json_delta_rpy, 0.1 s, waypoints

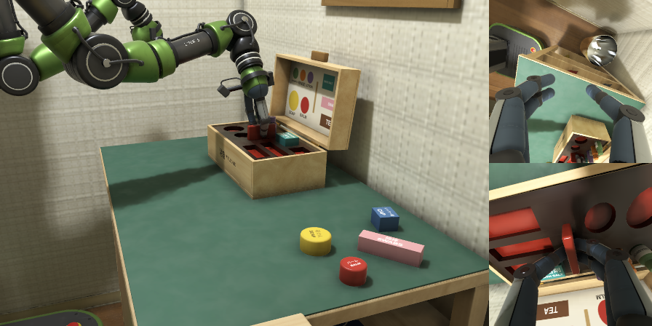R 656 -108 105, 19 4 -98, 7 100 5, 6, tips 0 -10 144, 12 12 146, -12 14 146. L 458 282 192, 0 -1 -100, 96 29 0, 45, tips 0 32 145, 12 -31 146, -12 -31 146. Base. Camera 263 -1071 397, 32 88 -34, 94 -34 0

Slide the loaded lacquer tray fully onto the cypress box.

{"right": {"position": {"x": 0.9, "y": -15.1, "z": 0.8}, "rotation": {"roll": -0.1, "pitch": 0.0, "yaw": 0.2}, "grip": 0.00, "thumb": {"thumb_x": 0.0, "thumb_y": 26.4, "thumb_z": -15.3}, "index": {"index_x": 0.0, "index_y": -22.6, "index_z": -11.9}, "middle": {"middle_x": 0.0, "middle_y": -27.8, "middle_z": -14.0}}, "left": {"position": {"x": 0.2, "y": -0.3, "z": 0.5}, "thumb": {"thumb_x": 0.0, "thumb_y": 0.1, "thumb_z": -0.1}, "index": {"index_x": 0.0, "index_y": -0.1, "index_z": -0.1}, "middle": {"middle_x": 0.0, "middle_y": -0.1, "middle_z": -0.1}}, "base": {"forward": 0.0, "left": 0.2, "turn_left": 0.1}}
